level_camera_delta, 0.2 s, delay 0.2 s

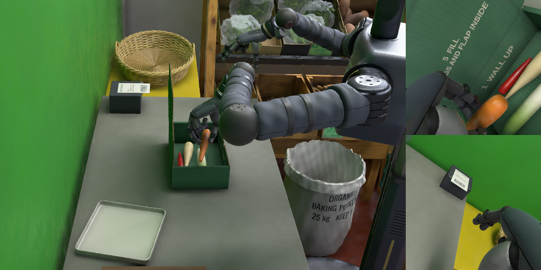R 174 772 1775, -21 98 2, -97 -21 8, 96, tips 15 -12 123, 23 106 124, 6 107 126, -10 40 66, -21 39 60. L 44 826 1323, 3 96 -29, 99 -6 -9, 16, tips 15 -29 124, 24 -60 125, 6 -59 125, -10 -43 56, -22 -42 50. Base. Camera 954, 3 52 85, 100 -5 0

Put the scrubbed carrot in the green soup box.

R500500500500500500500t500501500i500500500m500499500r500500500l500500500 L478503555499480499485t501489497i499506498m499504498r500500500l501501501 B500500500
